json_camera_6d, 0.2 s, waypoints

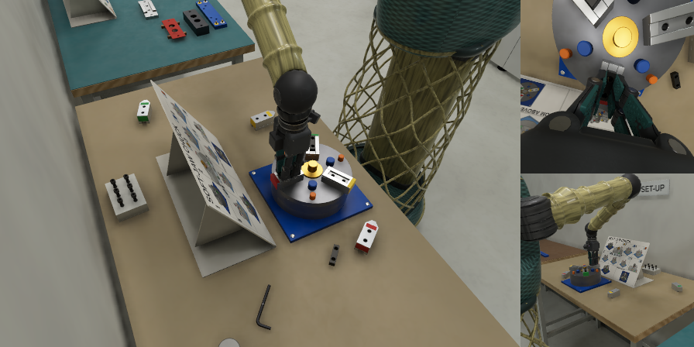R 69 -12 933, -1 65 76, 43 69 -59, 14. Base. Camera 832, 1 -65 -76
{"arm": {"position": [0.069, -0.012, 0.933], "rotation": [0.902, -0.325, 0.285, 0.432, 0.686, -0.585], "gripper": 0.014}, "base": [0.000, 0.000, 0.000]}

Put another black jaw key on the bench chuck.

{"arm": {"position": [0.069, -0.012, 0.934], "rotation": [0.902, -0.324, 0.284, 0.431, 0.685, -0.587], "gripper": 0.030}, "base": [0.000, 0.000, 0.000]}
